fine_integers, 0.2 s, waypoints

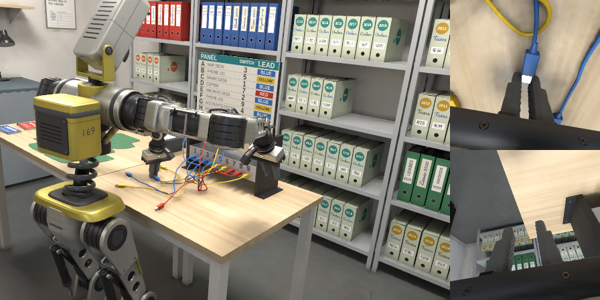R 361 -484 186, 49 -9 -86, 17 98 0, 29. L 424 88 20, 7 19 -98, -94 34 0, 11. Base. Camera -805 -940 647, 84 46 -30, 50 -86 7
36147,-48437,18584,2288,26073,-626,2880,42408,8777,1972,-17053,24266,1731,1067,0,0,0

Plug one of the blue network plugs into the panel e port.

36148,-48457,18559,2292,26077,-629,2880,42765,10005,1872,-17241,24132,1784,2168,1,0,0
